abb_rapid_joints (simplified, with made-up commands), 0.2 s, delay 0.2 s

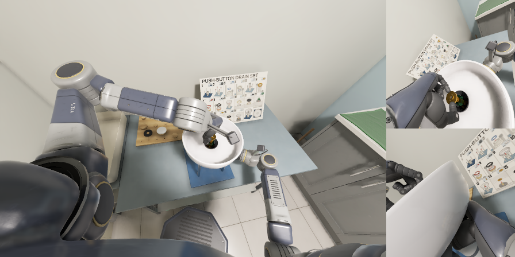R joints 58 10 -63 86 92 -73 -2, 403 6 138, -42 90 -14, 91 42 0, 15, tips 15 27 124, 16 67 125, 7 46 63, -10 43 56, -22 42 51. L joints 28 98 -88 121 62 -76 75, 402 13 243, 0 0 -100, -92 38 0, 14, tips 17 -26 107, 18 -66 108, 6 -45 65, -10 -41 58, -21 -41 53. Torso joints 625. Base. Head 13 52. Camera 107 17 659, 60 14 -79, 23 -97 0
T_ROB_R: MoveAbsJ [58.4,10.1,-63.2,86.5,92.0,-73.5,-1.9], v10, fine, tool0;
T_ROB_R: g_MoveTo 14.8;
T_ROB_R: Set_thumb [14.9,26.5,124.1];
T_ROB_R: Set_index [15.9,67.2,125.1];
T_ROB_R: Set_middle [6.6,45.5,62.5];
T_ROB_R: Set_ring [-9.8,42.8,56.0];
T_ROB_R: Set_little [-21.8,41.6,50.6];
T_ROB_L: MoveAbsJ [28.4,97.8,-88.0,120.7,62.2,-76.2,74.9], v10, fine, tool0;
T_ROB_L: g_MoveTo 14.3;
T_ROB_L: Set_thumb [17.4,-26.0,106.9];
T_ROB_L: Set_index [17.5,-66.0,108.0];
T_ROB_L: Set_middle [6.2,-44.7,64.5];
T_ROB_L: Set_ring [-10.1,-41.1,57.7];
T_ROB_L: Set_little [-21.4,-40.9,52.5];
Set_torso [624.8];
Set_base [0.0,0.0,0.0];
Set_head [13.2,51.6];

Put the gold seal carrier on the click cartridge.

T_ROB_R: MoveAbsJ [58.4,10.1,-63.2,86.4,92.1,-73.4,-2.0], v10, fine, tool0;
T_ROB_R: g_MoveTo 0.4;
T_ROB_R: Set_thumb [15.7,42.6,120.0];
T_ROB_R: Set_index [17.8,52.0,120.8];
T_ROB_R: Set_middle [6.6,44.8,63.4];
T_ROB_R: Set_ring [-10.0,42.6,55.9];
T_ROB_R: Set_little [-21.5,41.6,50.5];
T_ROB_L: MoveAbsJ [28.3,96.7,-89.3,120.7,60.5,-75.6,75.3], v30, fine, tool0;
T_ROB_L: g_MoveTo 0.0;
T_ROB_L: Set_thumb [17.1,-29.1,105.0];
T_ROB_L: Set_index [17.6,-61.3,106.3];
T_ROB_L: Set_ring [-10.3,-41.4,57.3];
T_ROB_L: Set_little [-20.4,-40.0,53.1];
